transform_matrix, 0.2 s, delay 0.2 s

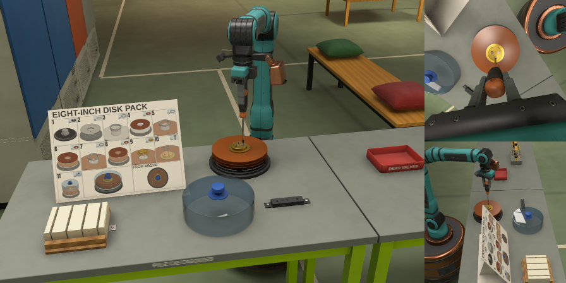R 588 -25 256, 0 0 -100, -98 18 0, 31. Base. Camera 1937 138 814, -87 -18 -47, -18 98 -3
matrix: -0.175 -0.984 0.005 0.588 -0.984 0.175 0.004 -0.025 -0.004 -0.004 -1.000 0.256; gripper: 0.031
base: 0.000 0.000 0.000

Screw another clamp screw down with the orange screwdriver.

matrix: 0.198 -0.980 0.000 0.589 -0.980 -0.198 0.008 -0.026 -0.008 -0.001 -1.000 0.248; gripper: 0.021
